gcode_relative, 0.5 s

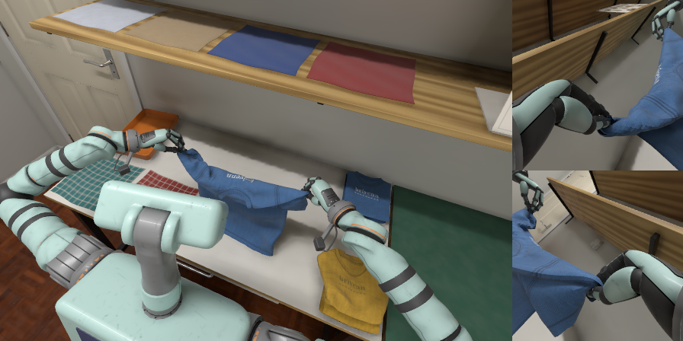R 460 -174 1105, 47 48 -74, 52 52 67, 0, tips 12 34 104, 18 38 104, 3 40 106. L 460 208 1105, 47 -47 -74, -53 52 -67, 0, tips 12 -32 105, 18 -42 105, 3 -41 105. Base. Camera 7 -189 1641, 64 22 -74, 38 -92 5

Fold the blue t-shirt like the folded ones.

T1 G91 G1 X50.1 Y-1.8 Z-54.0 A-1.7 B1.6 C-0.2 S0.1
T2 G91 G1 X50.7 Y-0.1 Z-53.1 A1.6 B1.9 C-0.3 S0.0
